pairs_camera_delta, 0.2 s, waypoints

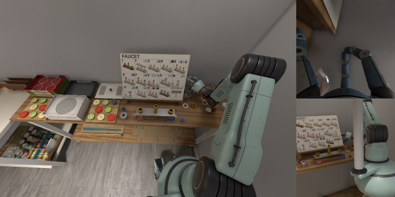R 305 -160 809, -50 -66 56, 23 -73 -65, 61, tips 0 -102 135, 6 1 145, -6 2 145. Base. Camera 689, 0 -57 -82

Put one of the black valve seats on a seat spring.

position x=+0 y=+0 z=-1 rotation rx=-0.5 ry=+0.1 rz=-0.4 grip=+2 thumb thumb_x=+0 thumb_y=-11 thumb_z=-9 index index_x=-5 index_y=+0 index_z=-2 middle middle_x=+4 middle_y=+0 middle_z=-2 | base forward=+0 left=+0 turn_left=+0.0
